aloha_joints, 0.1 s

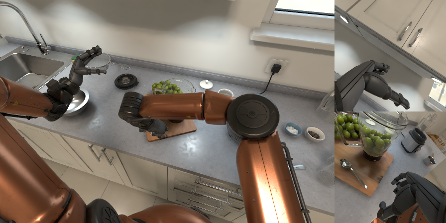R joints -18 73 53 90 98 -91 -12, 395 190 104, 6 36 -93, 39 -87 -31, 35, tips 13 7 93, 12 72 94, 5 36 62, -8 34 55. L joints 50 18 2 115 111 84 -77, 463 383 351, 57 -81 14, -74 -58 -34, 81, tips 13 10 103, 18 -89 104, 3 -89 105, -11 -90 102. Torso joints 184. Camera 55 23 660, 63 19 -76, 29 -96 0
[0.865, 0.313, 0.035, 2.011, 1.933, 1.460, -1.347, 1.00, 0.013, 0.010, 0.103, 0.018, -0.089, 0.104, 0.003, -0.089, 0.105, -0.011, -0.090, 0.102, -0.312, 1.279, 0.928, 1.563, 1.705, -1.580, -0.213, 0.43, 0.013, 0.007, 0.093, 0.012, 0.072, 0.094, 0.005, 0.036, 0.062, -0.008, 0.034, 0.055, 0.184]

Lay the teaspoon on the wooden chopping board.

[0.865, 0.315, 0.035, 2.010, 1.934, 1.459, -1.348, 1.00, 0.013, 0.010, 0.103, 0.018, -0.089, 0.104, 0.003, -0.089, 0.105, -0.011, -0.090, 0.102, -0.288, 1.237, 0.972, 1.655, 1.734, -1.610, -0.161, 0.43, 0.013, 0.007, 0.094, 0.013, 0.072, 0.095, 0.005, 0.036, 0.062, -0.008, 0.034, 0.055, 0.184]
